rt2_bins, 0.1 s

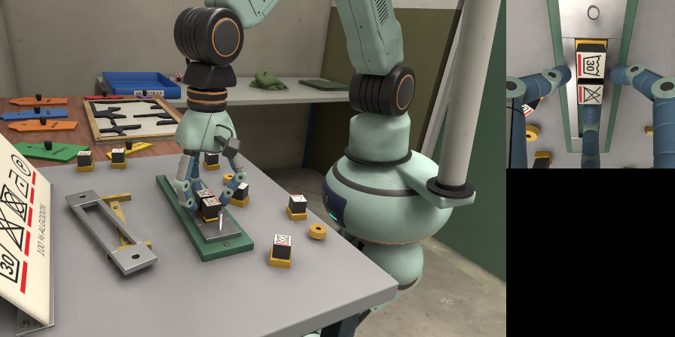R 404 260 45, 0 3 -100, 98 -20 -1, 45, tips 0 -31 147, 26 15 147, -26 15 146. Base. Camera 443 774 323, -20 -90 -39, -98 19 8

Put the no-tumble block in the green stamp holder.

0 128 128 131 128 128 128 174 128 128 128 128 128 128 128 128 128 128 128 128
